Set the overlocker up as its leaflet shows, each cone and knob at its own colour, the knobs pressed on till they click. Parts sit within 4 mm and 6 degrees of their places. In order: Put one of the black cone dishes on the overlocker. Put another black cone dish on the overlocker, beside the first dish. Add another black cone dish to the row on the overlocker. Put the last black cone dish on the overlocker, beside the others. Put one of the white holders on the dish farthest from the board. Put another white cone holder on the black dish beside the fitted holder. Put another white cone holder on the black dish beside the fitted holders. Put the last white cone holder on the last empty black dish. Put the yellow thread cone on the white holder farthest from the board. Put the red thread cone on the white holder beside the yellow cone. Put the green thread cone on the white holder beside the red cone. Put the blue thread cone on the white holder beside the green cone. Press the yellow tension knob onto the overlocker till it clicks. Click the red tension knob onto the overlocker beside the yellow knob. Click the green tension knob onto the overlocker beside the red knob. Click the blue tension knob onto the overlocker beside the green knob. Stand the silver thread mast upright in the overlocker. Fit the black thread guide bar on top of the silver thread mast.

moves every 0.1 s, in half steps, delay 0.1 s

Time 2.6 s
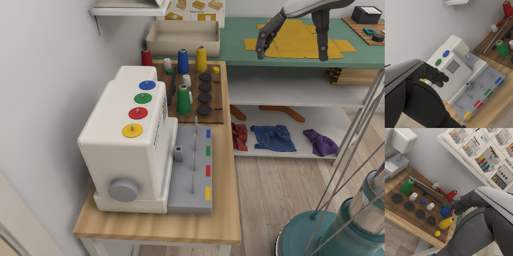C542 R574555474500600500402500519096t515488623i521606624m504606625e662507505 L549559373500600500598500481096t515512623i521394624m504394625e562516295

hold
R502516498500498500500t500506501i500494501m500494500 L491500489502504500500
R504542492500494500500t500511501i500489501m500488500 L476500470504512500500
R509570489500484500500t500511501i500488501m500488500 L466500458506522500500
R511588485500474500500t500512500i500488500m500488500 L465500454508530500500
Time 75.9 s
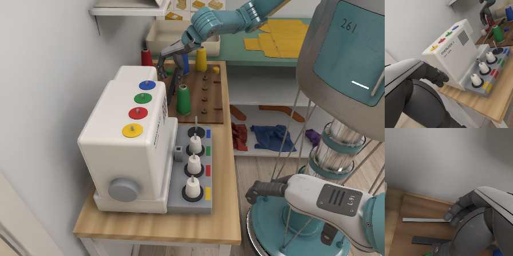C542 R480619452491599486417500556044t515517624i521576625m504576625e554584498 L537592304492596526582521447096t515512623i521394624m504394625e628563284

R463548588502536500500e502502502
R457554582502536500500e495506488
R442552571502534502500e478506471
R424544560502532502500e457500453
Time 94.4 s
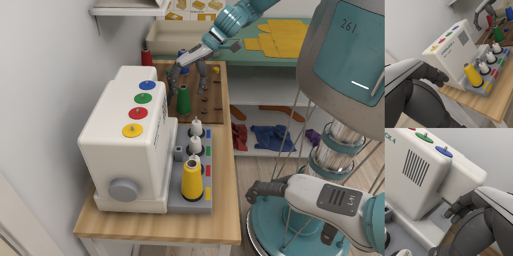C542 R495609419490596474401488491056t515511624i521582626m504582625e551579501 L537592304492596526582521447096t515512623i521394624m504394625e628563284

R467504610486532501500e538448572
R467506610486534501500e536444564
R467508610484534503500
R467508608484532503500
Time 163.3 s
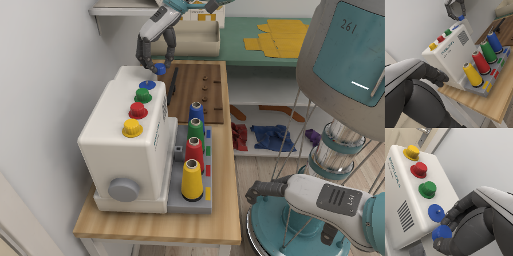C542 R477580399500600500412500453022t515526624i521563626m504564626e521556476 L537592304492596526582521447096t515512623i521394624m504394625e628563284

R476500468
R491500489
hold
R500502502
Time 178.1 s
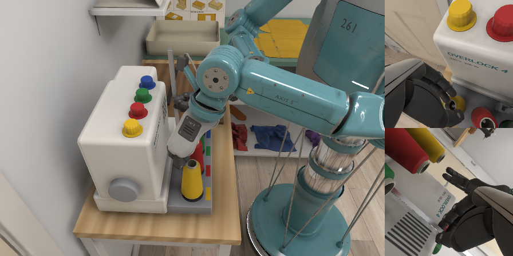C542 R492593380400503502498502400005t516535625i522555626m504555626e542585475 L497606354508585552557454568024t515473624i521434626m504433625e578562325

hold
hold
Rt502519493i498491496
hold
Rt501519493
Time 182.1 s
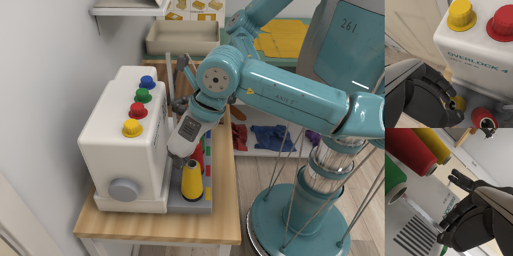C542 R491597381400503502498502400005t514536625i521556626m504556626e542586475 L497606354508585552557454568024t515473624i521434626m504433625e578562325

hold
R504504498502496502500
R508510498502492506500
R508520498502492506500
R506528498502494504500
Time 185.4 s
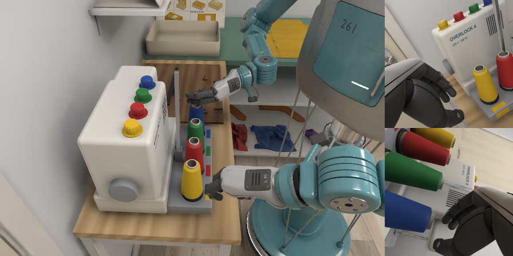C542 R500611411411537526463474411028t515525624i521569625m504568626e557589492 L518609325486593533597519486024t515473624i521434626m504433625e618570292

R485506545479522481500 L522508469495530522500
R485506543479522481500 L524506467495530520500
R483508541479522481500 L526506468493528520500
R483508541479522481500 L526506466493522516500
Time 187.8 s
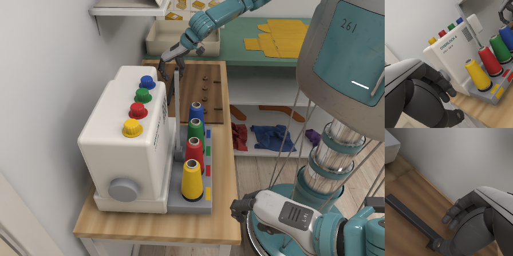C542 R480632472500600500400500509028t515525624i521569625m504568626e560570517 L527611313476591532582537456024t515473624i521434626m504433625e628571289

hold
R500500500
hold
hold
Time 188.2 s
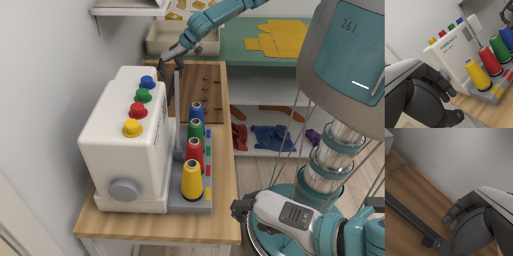C542 R480632473500600500400500509028t515525624i521569625m504568626e560569517 L527611313476591532582537456024t515473624i521434626m504433625e628571289

hold
R500518500
R500536502
R502538502
R500528500
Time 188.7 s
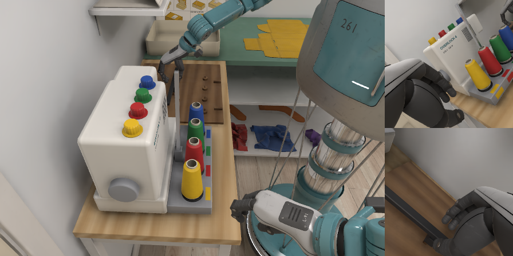C542 R480637474500600500400500509028t515525624i521569625m504568626e561572515 L527611313476591532582537456024t515473624i521434626m504433625e628571289

R500516500
hold
hold
hold
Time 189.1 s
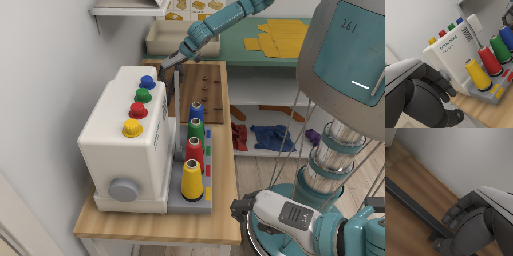C542 R480640474500600500400500509028t515525624i521569625m504568626e562574514 L527611313476591532582537456024t515473624i521434626m504433625e628571289

Rt500504500i500495500m500494500
hold
Ri500495500m500494500
Rt500503501i500495500m500494500
Rt500503501i500495500m500494500
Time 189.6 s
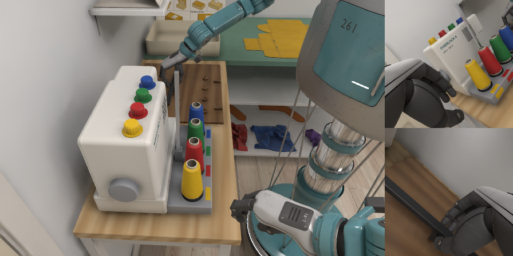C542 R480640474500600500400500509019t515529624i521563626m504562626e562574515 L527611313476591532582537456024t515473624i521434626m504433625e628571289

Rt500504500i500494500m500494500
Rt500506500i500494500m500499500
Rt500506500i500498500m500500499
Rt500505498i500496498m500496498
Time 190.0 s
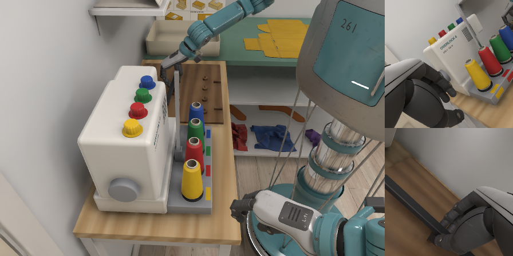C542 R480639474500600500400500509011t515532625i521558626m504559626e562573515 L527611313476591532582537456024t515473624i521434626m504433625e628571289

Rt501511495i499492496m500493497
Rt501517493i499487494m500491496
Rt502518494
R502490498i499488496m501492497 L500500500
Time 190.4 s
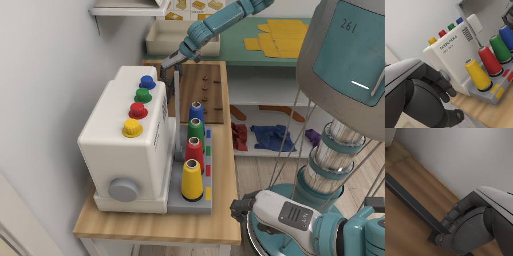C542 R480640474500600500400500509009t515533624i521557625m504558625e562573515 L527611313476591532582537456024t515473624i521434626m504433625e628571289

R502470498t502518494i499489496
R503452490
R508446474
R515444449
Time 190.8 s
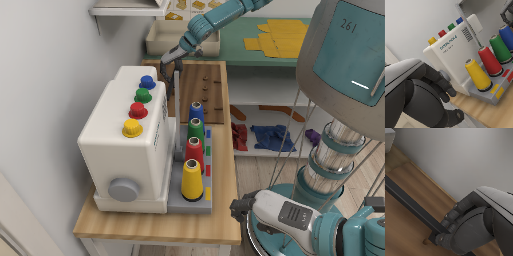C542 R480633473500600500400500509009t515534624i521558625m504557626e561571516 L527611313476591532582537456024t515473624i521434626m504433625e627571289

R522444427e481508485
R527448413500498500500
R528450410
R530450410
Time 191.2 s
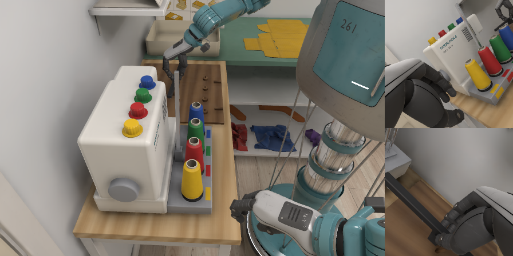C542 R486620454499600500400499508009t515534624i521557625m504557626e556574511 L527611313476591532582537456024t515473624i521434626m504433625e628571289

R532448410
R531448412500498498500
R533450412
R531454420
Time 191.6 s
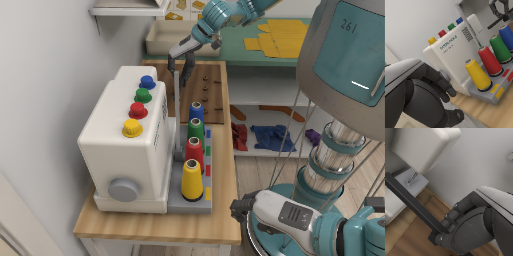C542 R493610436500600500400500507009t515534624i521557625m504557626e549581497 L527611313476591532582537456024t515473624i521434626m504433625e627571289

R528462434
R519474457
R509488483
R502498496
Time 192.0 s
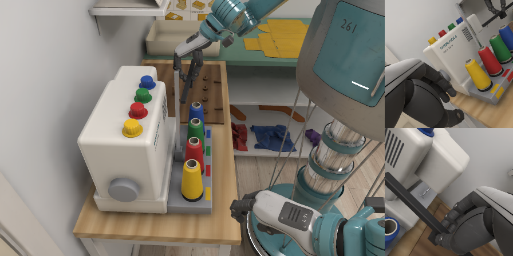C542 R497604426500600500400500507009t515534624i521557625m504557626e545584488 L527611313476591532582537456024t515473624i521434626m504433625e628571289

hold
hold
R500500500
R500492500e502494500 L500494500e500500506
R500482500e508488494 L500482500e499496512
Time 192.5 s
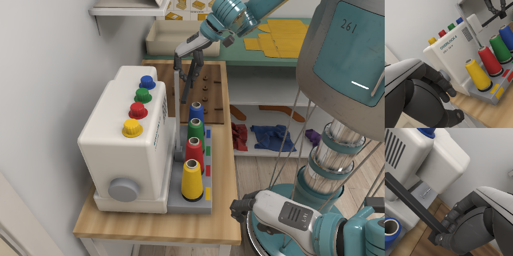C542 R497603426500600500400500507009t515534624i521557625m504557626e545584488 L527611313476591532582537456024t515473624i521434626m504433625e628571289

R500468500e515482491 L500468500e499486516
R500458500e515474489 L500458500e499476516
R500448502500500502500e513468487 L500450500e499468512
R500448500e511468487 L500448500e499466510
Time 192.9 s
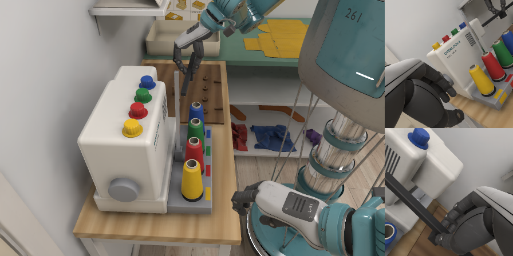C542 R497596426500600500400500507009t515534624i521557625m504557626e547580486 L527603313476591532582537456024t515473624i521434626m504433625e627568292

R500454500e509466489 L500452500e499466510
R500458500e509464491 L500458500e499466510
R500458500e508464493 L500458500e499464510
R500456500e509464491 L500458500e499464510
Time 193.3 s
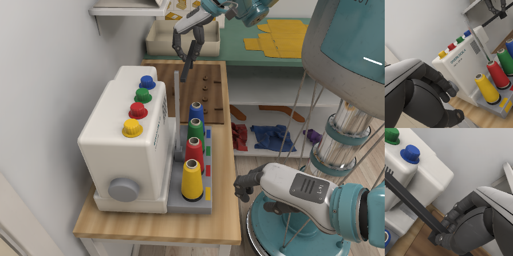C542 R497586426500600500400500507009t515534624i521557625m504557626e549573484 L527593313476591532582537456024t515473624i521434626m504433625e627561294

R500460500e508464493 L500460500e499464510
R500460500e508464493 L500460500e500464508
R500460500e506464492 L500460500e500464508
R500458500e506464492 L500460500e498464508
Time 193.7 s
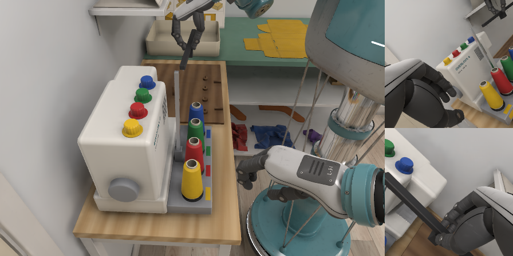C542 R497577426500600500400500507009t515534624i521557625m504557626e551565482 L527585313476591532582537456024t515473624i521434626m504433625e627553296

R500460500e508464493 L500460500e498464508
R500460500e509464491 L500460500e498464508
R500460500e509466489 L500460500e498464508
R500458500e509466489 L500460500e497466510
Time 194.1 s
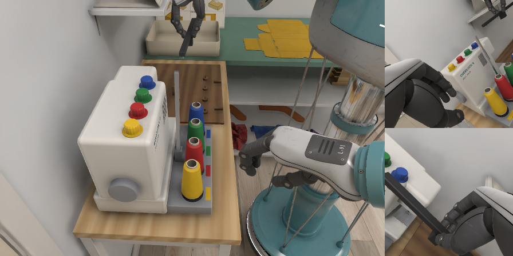C542 R497569426500600500400500507009t515534624i521557625m504557626e553558480 L527576313476591532582537456024t515473624i521434626m504433625e626545298

R500462500e511466489 L500462500e497466510
R500470500e517470489 L500470500e497468512
R500482500e517482487 L500482500e497480512
Re511496489 Le498496508
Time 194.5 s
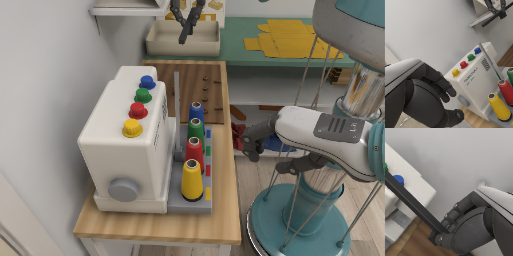C542 R497562426500600500400500507009t515534624i521557625m504557626e555551478 L527569313476591532582537456024t515473624i521434626m504433625e626538300

hold
hold
L500498500
hold
R500498498
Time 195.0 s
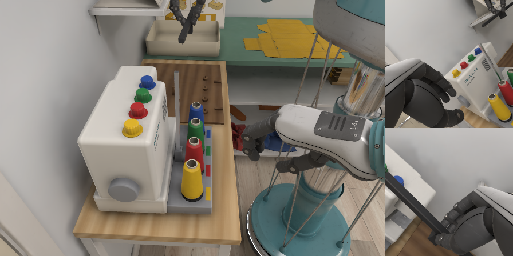C542 R497561426500600500400500507009t515534624i521557625m504557626e557551477 L527569313476591532582537456024t515473624i521434626m504433625e626538301

R497492482
R492484459
R488486429
R484494407
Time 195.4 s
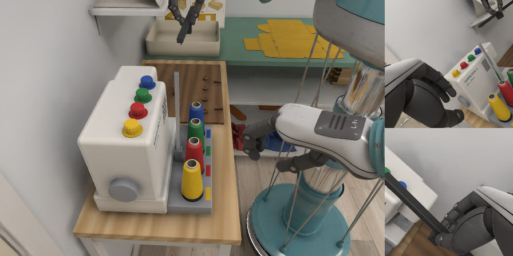C542 R495559418500600500400500507009t515534624i521557625m504557626e553550469 L527569313476591532582537456024t515473624i521434626m504433625e626538301

R480502397500498500500
R480506395e471476422
R482508395500498500500e466466430
R482508397e474464428
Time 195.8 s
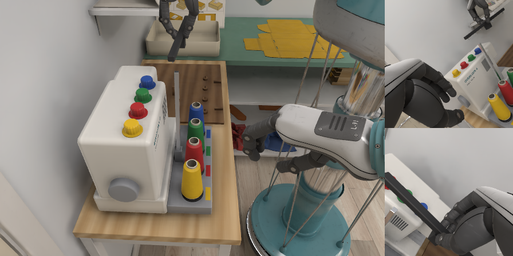C542 R492560399500600500400500506009t515534624i521557625m504557626e549547456 L527569313476591532582537456024t515473624i521434626m504433625e626538301

R488506407e486470431
R495504424
R499502454
R499500482
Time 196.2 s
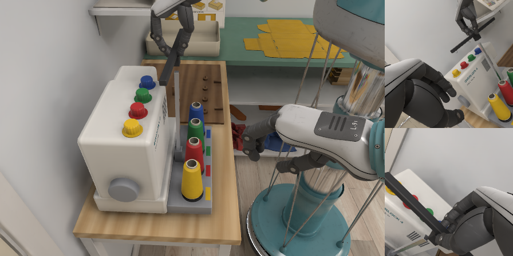C542 R490561380500600501400500506009t515534624i521557625m504557626e545539440 L527569313476591532582537456024t515473624i521434626m504433625e626538301

hold
hold
hold
R502504500502496502500
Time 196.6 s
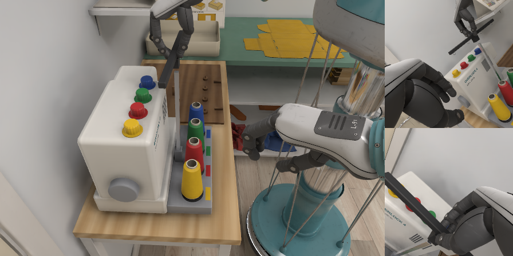C542 R489561380500600500400500506009t515534624i521557625m504557626e545539440 L527569313476591532582537456024t515473624i521434626m504433625e626538301

R504508500504494504500
R504510500506494504500
R504508500506494504500
R502506500
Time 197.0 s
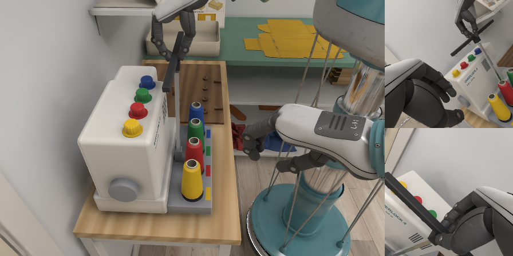C542 R490563380497600503400497502009t515534624i521557625m504557626e545540440 L527569313476591532582537456024t515473624i521434626m504433625e626538301

R502504500
R500506500
R500508500
R500510500
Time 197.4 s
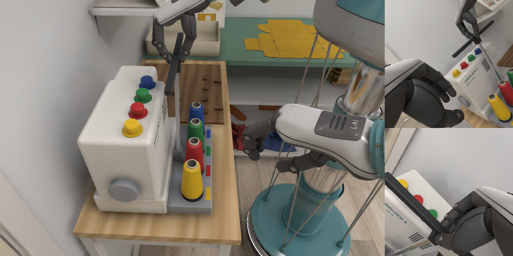C542 R490564380497600504400496501009t515534624i521557625m504557626e546541441 L527569313476591532582537456024t515473624i521434626m504433625e626538301

R500510500
hold
hold
hold
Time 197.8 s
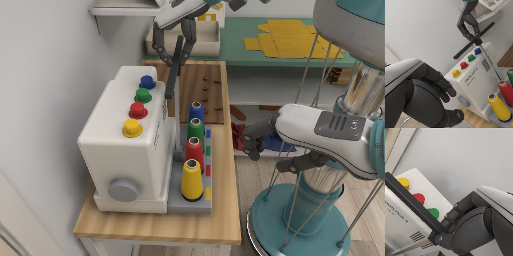C542 R490566380497600504400497501009t515534624i521557625m504557626e546541441 L527569313476591532582537456024t515473624i521434626m504433625e626538301

R496506500
R492514500
R492520500
R496522500
R500516500500498502500
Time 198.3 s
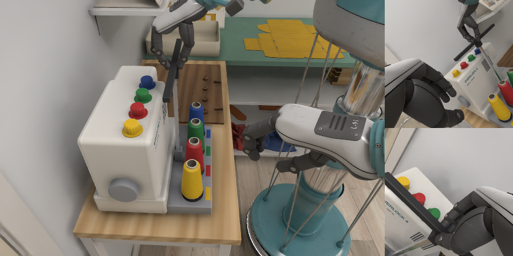C542 R489568380497600504400497501009t515534624i521557625m504557626e547541441 L527569313476591532582537456024t515473624i521434626m504433625e626538301

hold
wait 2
Rt500513496i500491497m500494498
Rt500504499i500497499m500498499
Rt500499500i500501500m500501500
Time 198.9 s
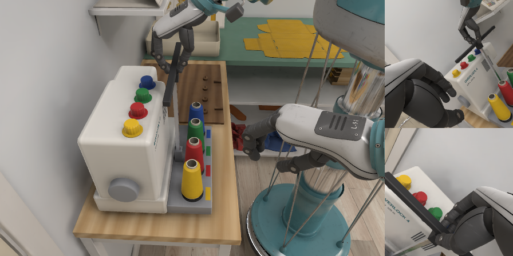C542 R489570380496600504400496500009t515534624i521557625m504557626e547542442 L527569313476591532582537456024t515473624i521434626m504433625e626538301

Rt500499500i500501500m500502500
Rt500499500i500502500m500502500
Rt500498500i500502500m500503500
Rt500494500i500506500m500507500
Rt500490500i500511500m500510500
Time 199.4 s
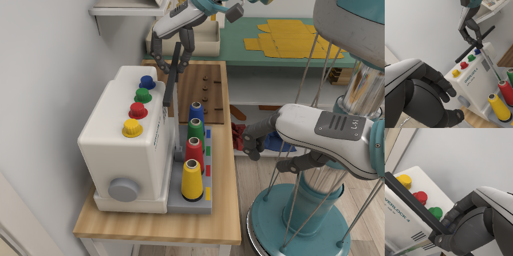C542 R489570380496600504400496500014t515531624i521560625m504560626e547542442 L527569313476591532582537456024t515473624i521434626m504433625e626538301

Rt500492500
Rt500498500i500504500
hold
hold
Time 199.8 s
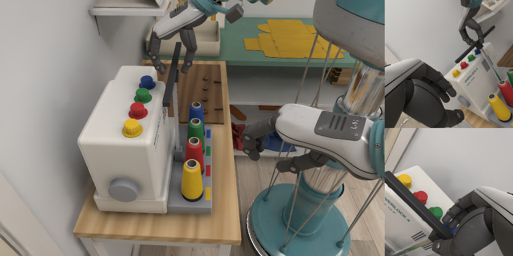C542 R489571380496600504400496500031t515524624i521570625m504570626e547542442 L527569313476591532582537456024t515473624i521434626m504433625e626538301

hold
R500498500
R500492500
R504472504500500502500
R509454511502500506500
R528464530503500518500
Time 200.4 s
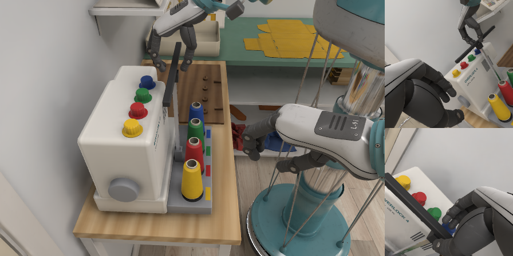C542 R489568380495600504400495500030t515524624i521569625m504570626e547542442 L527569313476591532582537456024t515473624i521434626m504433625e626538301

R547486547502500530500
R559504558502500536500
R560508560502500536500e535536582
R560510560502502536500e533526580
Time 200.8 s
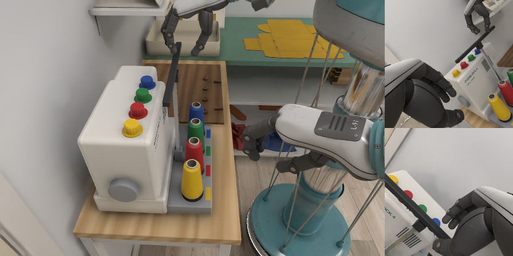C542 R498563390473596505404473500030t515524624i521569625m504570626e553550457 L527569313476591532582537456024t515473624i521434626m504433625e626538301

R557512558504502536500
R551510551504500532500
R543508543502500526500
R524506526501500514500
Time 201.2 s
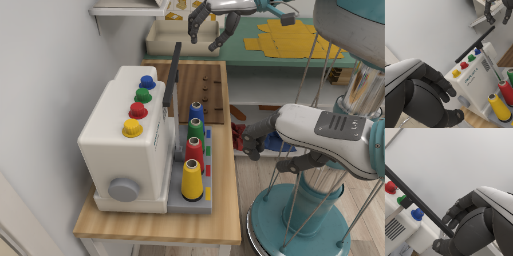C542 R509565402450587507413450499030t515524624i521569625m504570626e560553471 L527569313476591532582537456024t515473624i521434626m504433625e626537301

R509504509
hold
hold
R500500500500500500500
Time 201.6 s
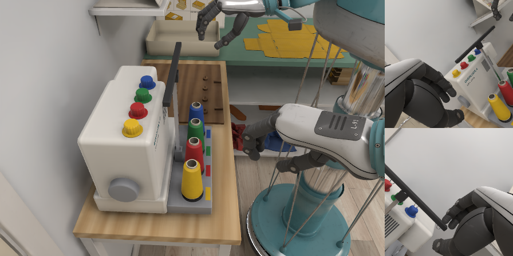C542 R511565404447584507415447499030t515524624i521569625m504570626e561553473 L527569313476591532582537456024t515473624i521434626m504433625e626537301

hold
hold
hold
hold
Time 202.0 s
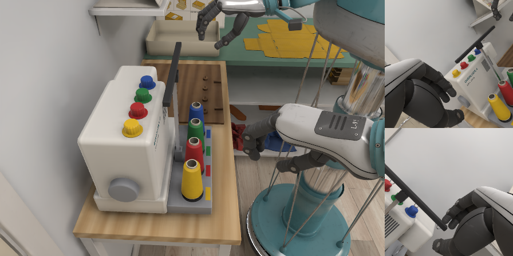C542 R511565404447584507415447499030t515524624i521569625m504570626e561553473 L527569313476591532582537456024t515473624i521434626m504433625e626537301

hold
hold
hold
hold
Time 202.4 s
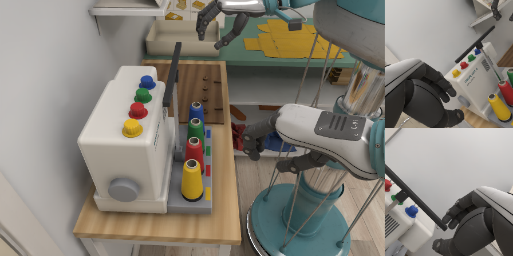C542 R511565404447584507415447499030t515524624i521569625m504570626e561553473 L527569313476591532582537456024t515473624i521434626m504433625e626537301

done
